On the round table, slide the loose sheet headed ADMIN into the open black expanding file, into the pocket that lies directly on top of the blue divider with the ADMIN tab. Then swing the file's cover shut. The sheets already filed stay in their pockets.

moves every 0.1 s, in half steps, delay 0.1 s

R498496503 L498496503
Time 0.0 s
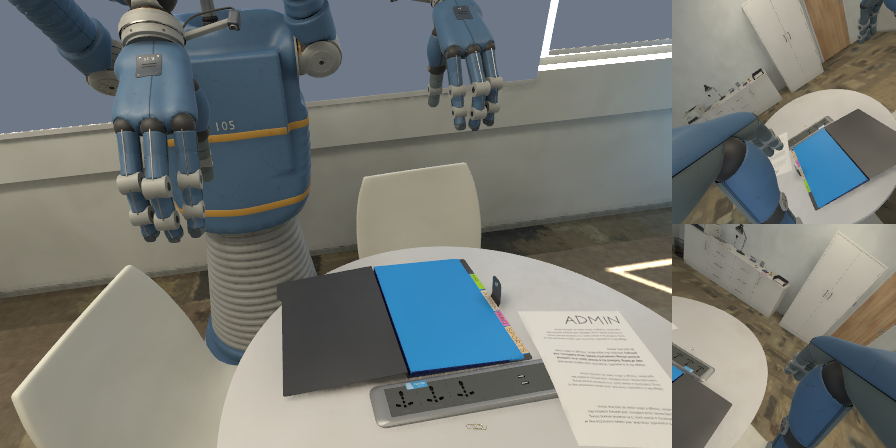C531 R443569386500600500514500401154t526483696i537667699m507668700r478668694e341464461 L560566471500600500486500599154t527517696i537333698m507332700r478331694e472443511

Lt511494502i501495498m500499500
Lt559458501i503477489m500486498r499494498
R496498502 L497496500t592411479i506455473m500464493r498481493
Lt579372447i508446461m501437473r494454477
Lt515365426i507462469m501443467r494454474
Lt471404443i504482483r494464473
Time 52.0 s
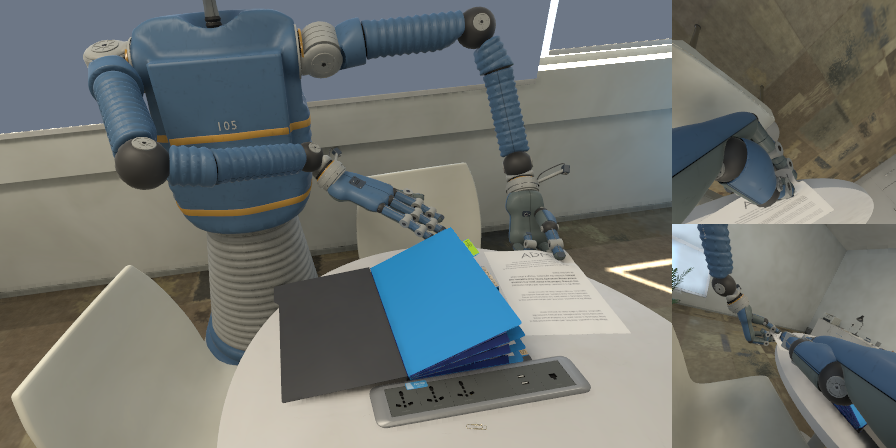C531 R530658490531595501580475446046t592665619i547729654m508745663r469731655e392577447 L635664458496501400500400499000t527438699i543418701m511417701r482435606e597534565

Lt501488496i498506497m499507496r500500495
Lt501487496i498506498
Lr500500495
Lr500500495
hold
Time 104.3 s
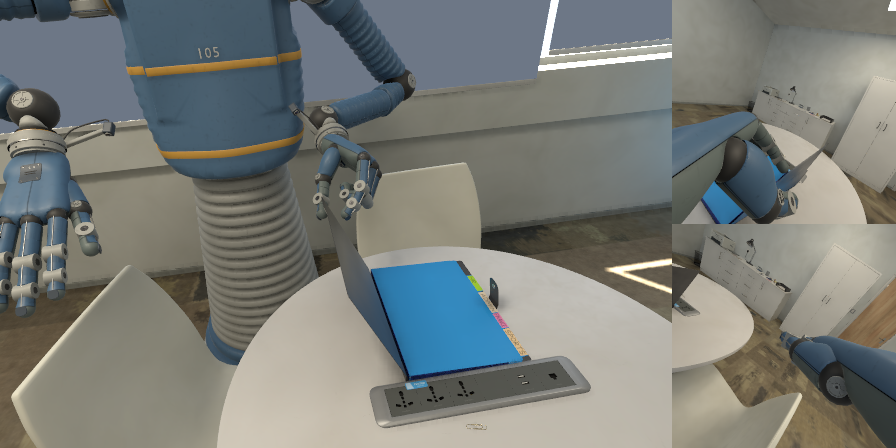C531 R372610400503599489527489404046t592665619i547729654m508745663r469731655e263499462 L498609442471557423411513544020t526458698i532393700m508430620r482436607e552577597

L590488518503460530500e516490492
L590494518503460530500m499500500e523486489
L590500518502460528500e517488490
L589508517502460528500e503498500
L589514517501460530500e505498496
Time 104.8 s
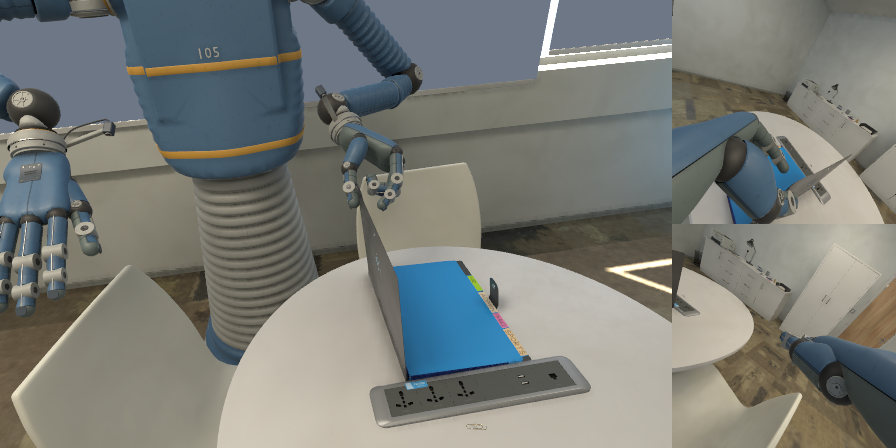C531 R372610400503599489527489404046t592665619i547729654m508745663r469731655e263499462 L517607445480553418402490518020t526458698i532393700m507430620r482436607e556573598

L586520517501460530500m499500500e514494490
L586526517499460529500e510496490
L582534517499460529500i500499500e503500492
L577542516499462529500i501499500m499500500e509498487
L573546515498462530500e504502488
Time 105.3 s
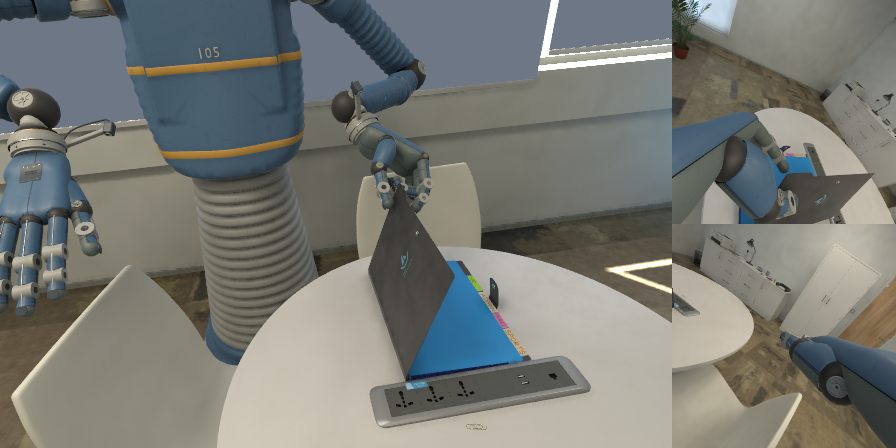C531 R372610400503599489527489404046t592665619i547729654m508745663r469731655e263499462 L535613448491550414406467491020t526457698i533393700m506430620r482436607e559571598

L570550513498462530500m498500500e497508490
L565556512498462530500e499506487
L560560513496464529500e500506486
L553564511496464529500i501500500m499500500e502506484
L549568510495466531500e506504482
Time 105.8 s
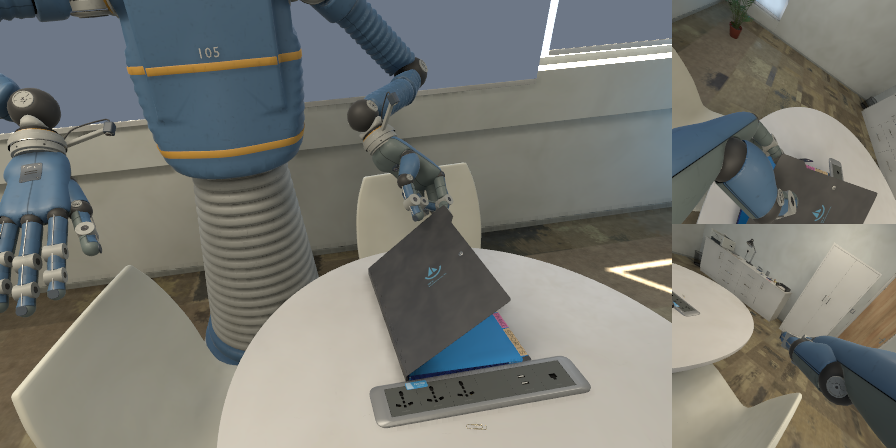C531 R372610400503599489527489404046t592665619i547729654m508745663r469731655e263499462 L550625450503546411422446469020t527457698i534393700m505430619r482436607e560571598

L542566510495470528500m498500500e503504485
L535562510494476525500
L527554510496482522500
L521550508496488522500e506496495
L517546507497490518500e522484486
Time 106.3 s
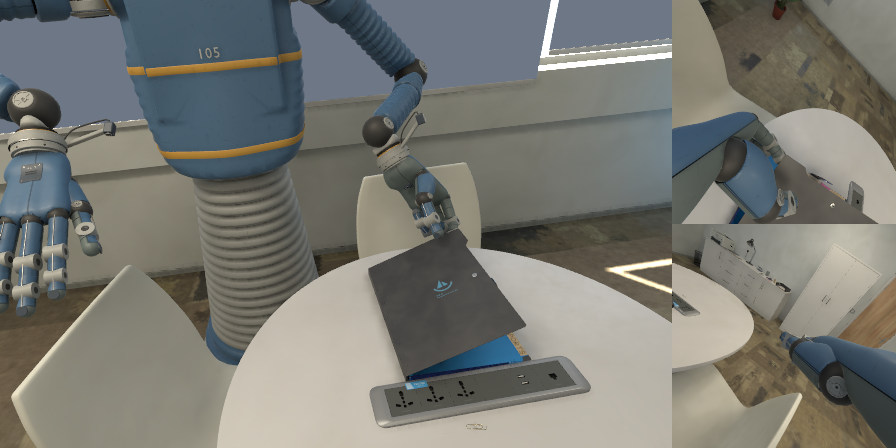C531 R372610400503599489527489404046t592665619i547729654m508745663r469731655e263499462 L559639452512543411441430459020t527457698i536393700m504430619r482436607e559571598

L514544505497492518500
L511538505497492515500
L507532505498494513500
L505524506500496510500
L502516504500498507500
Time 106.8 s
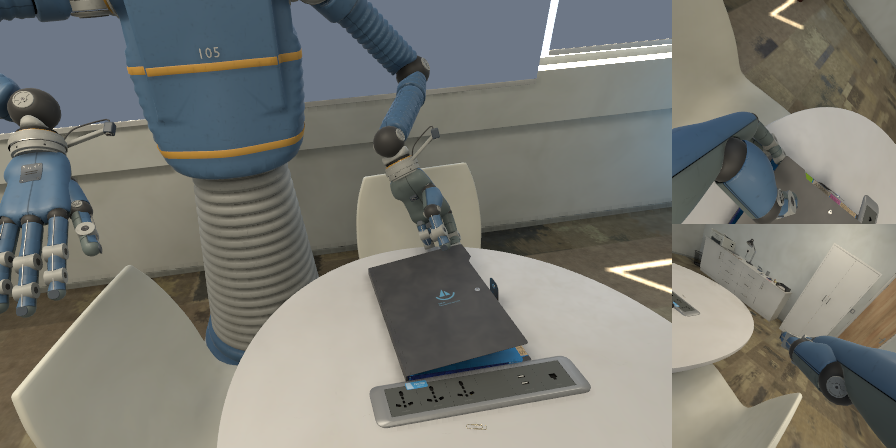C531 R372610400503599489527489404046t592665619i547729654m508745663r469731655e263499462 L562648452512542410453423458020t527457698i536393700m503430619r482436607e561570598

L500508503
hold
hold
hold
L499496502
hold
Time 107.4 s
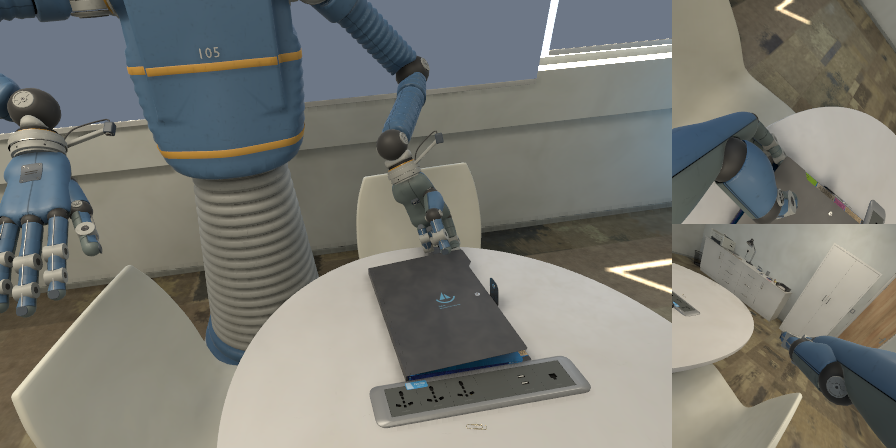C531 R372610400503599489527489404046t592665619i547729654m508745663r469731655e263499462 L562650453511542410455421457020t526457698i536393700m503430619r482436607e561570598

Li498500500
L497496500i499500500
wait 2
L497496508
L496496512i498501500
L496494522i497501500
L496494527i499501500
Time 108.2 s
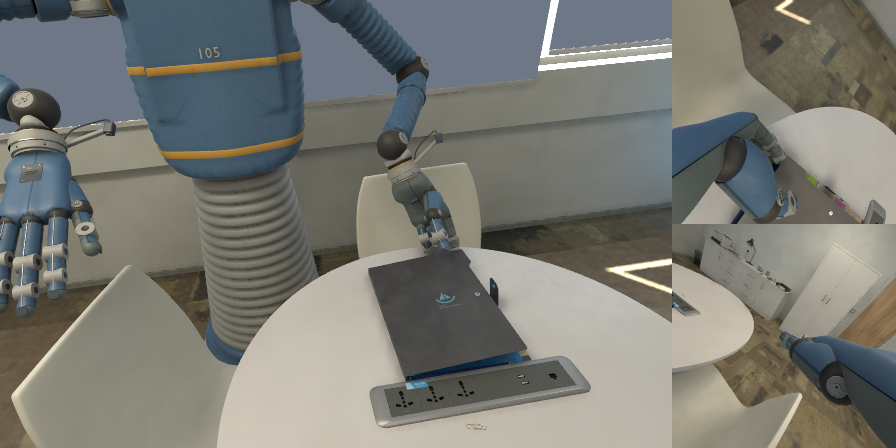C531 R372610400503599489527489404046t592665619i547729654m508745663r469731655e263499462 L562650453511542410455421457020t526457698i536392700m503430619r482436607e561569599

L496494534
L494494535
L494494535
L494490535t500504500i499496500
L498484540t500513500i502489500
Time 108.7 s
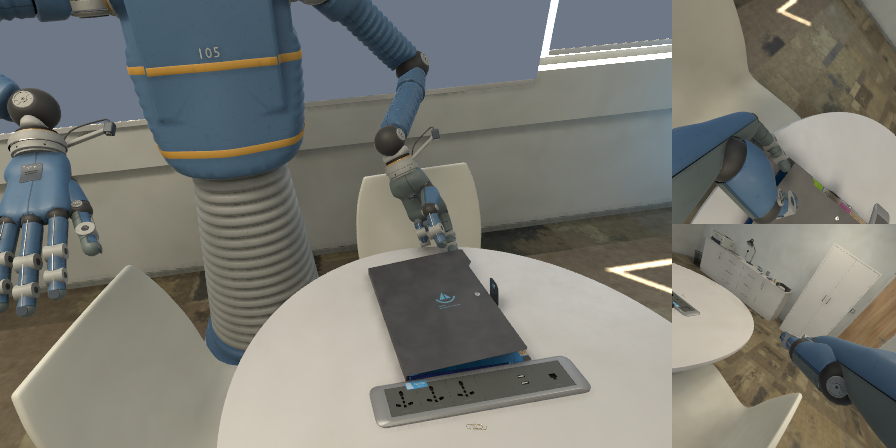C531 R372610400503599489527489404046t592665619i547729654m508745663r469731655e263499462 L561650460511542410455421457020t527457698i536392700m503431619r482436607e562565604

L499474546i502488500
L506460553e514456539
L513448558e520442544
L526434560i499499500e527426544
L536426556e534412542
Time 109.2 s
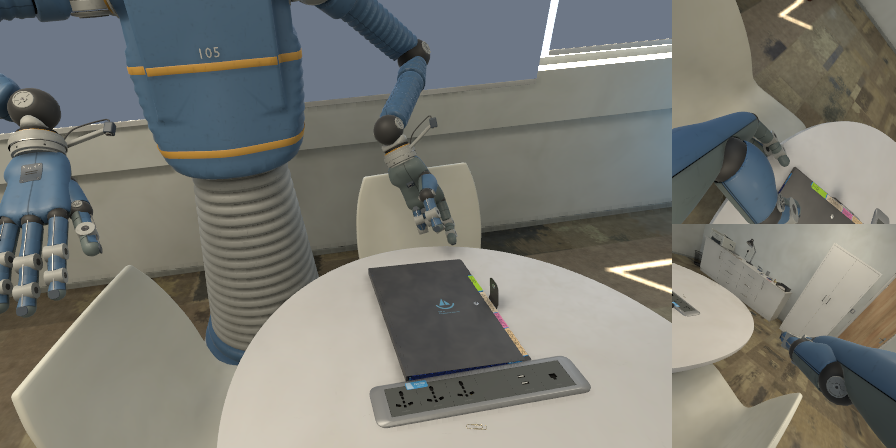C531 R372610400503599489527489404046t592665619i547729654m508745663r469731655e263499462 L562643471511543410455421457039t526470698i538380700m503430619r482436607e565554613

L547420551e535406537
L549420545e530406537
L543432536i499500500e520426531
L532448528
L518470516m501500501
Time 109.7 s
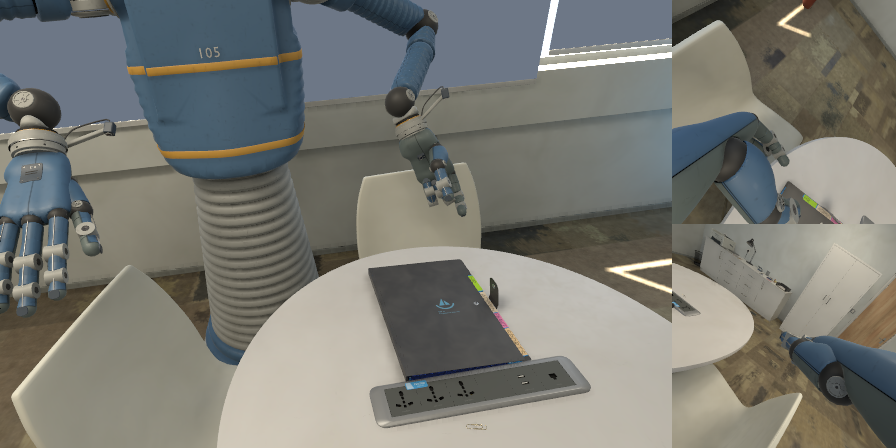C531 R372610400503599489527489404046t592665619i547729654m508745663r469731655e263499462 L571628481510543410456421457040t527470698i537380700m503430619r482436607e572534622

hold
Li499500500
hold
hold
Li499501500
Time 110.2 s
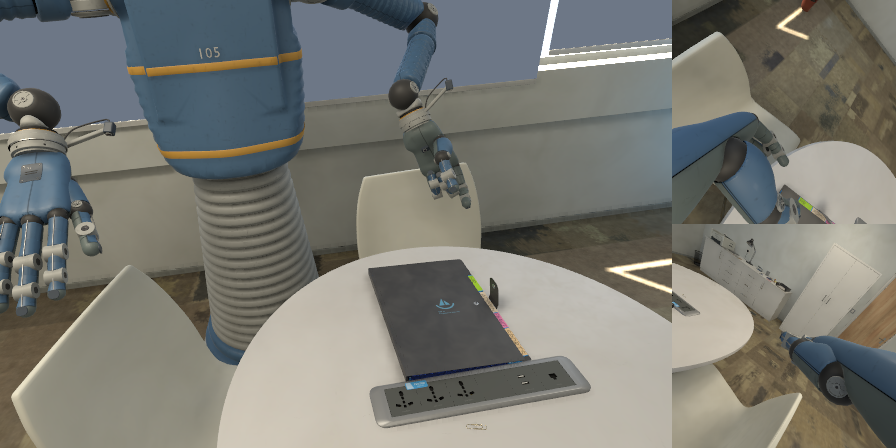C531 R372610400503599489527489404046t592665619i547729654m508745663r469731655e263499462 L573625482511542410455421457040t527470698i536379701m504430620r482436607e571533623

Lm501500500
hold
Li499501500
hold
hold
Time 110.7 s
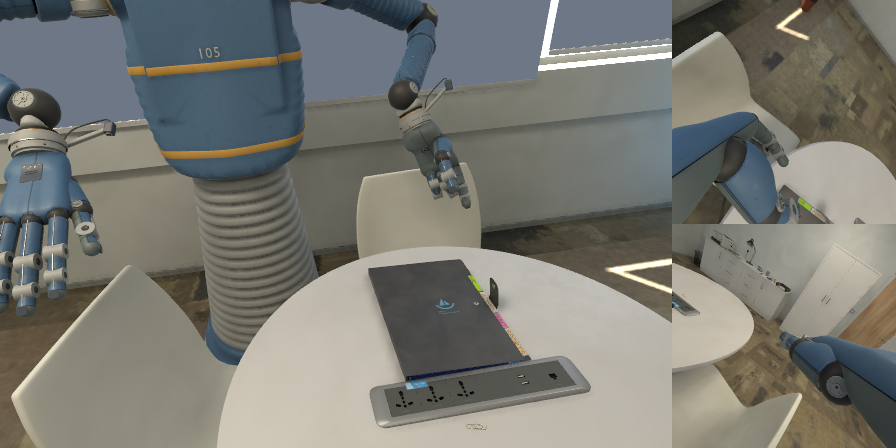C531 R372610400503599489527489404046t592665619i547729654m508745663r469731655e263499462 L573625482511542410455421457039t527470698i535380701m505431620r482436607e571533623

Li499500500m501499500
hold
hold
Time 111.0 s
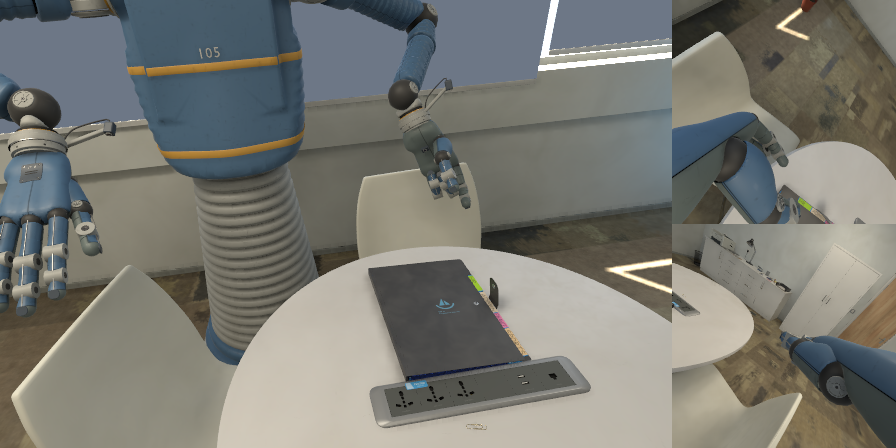C531 R372610400503599489527489404046t592665619i547729654m508745663r469731655e263499462 L573625482511542410455421457040t527470698i535379701m505430619r482436607e571533623

Li499501500
hold
Lm501500500
Li499500500
hold
hold
Li499500500
Lm501500500
hold
Li499501500
hold
hold
Li499500500m501500500
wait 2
Li499500500
Li498500500m501500500
hold
Li498501500
Li498501499m501500500
Li498501499
done
